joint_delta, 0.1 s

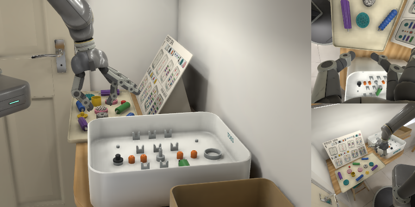R joints -44 4 6 137 -9 32 -10, 310 303 131, 11 14 -98, 59 79 18, 43, tips 0 -34 176, 30 125 157, 0 32 178, -30 122 159. Torso joints 759. Base. Camera 1130 -534 539, -55 77 -34, 81 58 0

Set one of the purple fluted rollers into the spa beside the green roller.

R445512532540479445619501t500500500i500500500m500500500r500504497 B500500500
